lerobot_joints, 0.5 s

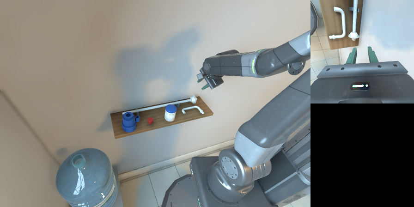R joints 74 6 112 -7 30 -98, 94 -416 1010, 8 -52 -85, 45 -74 49, 33. Torso joints 398. Base. Camera 402 235 1465, -8 -74 -67, -100 5 6
{"j1.pos": 74.5, "j2.pos": 6.4, "j3.pos": 112.5, "j4.pos": -6.8, "j5.pos": 29.8, "j6.pos": -97.8, "grip.pos": 30, "t1.pos": 397.9, "forward.pos": 0.0, "left.pos": 0.0, "turn_left.pos": 0.0}

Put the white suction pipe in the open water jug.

{"j1.pos": 90.3, "j2.pos": 15.8, "j3.pos": 106.9, "j4.pos": 31.8, "j5.pos": 35.3, "j6.pos": -134.3, "grip.pos": 30, "t1.pos": 397.9, "forward.pos": -0.1, "left.pos": 0.0, "turn_left.pos": 0.0}
